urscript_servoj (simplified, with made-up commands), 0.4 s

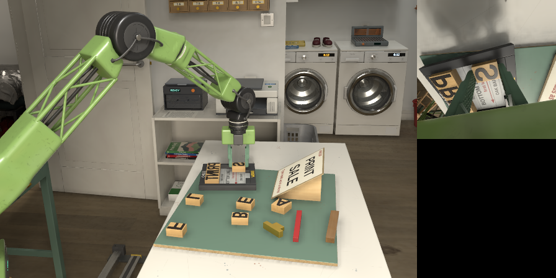R joints -15 46 81 0 53 -48, 951 244 32, 0 1 -100, 89 -46 0, 45. Torso joints 551. Base. Camera 284 -1084 651, 37 87 -33, 92 -40 -3
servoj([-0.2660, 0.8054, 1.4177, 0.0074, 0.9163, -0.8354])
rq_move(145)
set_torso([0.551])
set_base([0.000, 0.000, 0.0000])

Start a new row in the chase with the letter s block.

servoj([-0.2659, 0.8036, 1.4217, 0.0077, 0.9094, -0.8347])
rq_move(108)
set_base([0.000, 0.000, 0.0002])
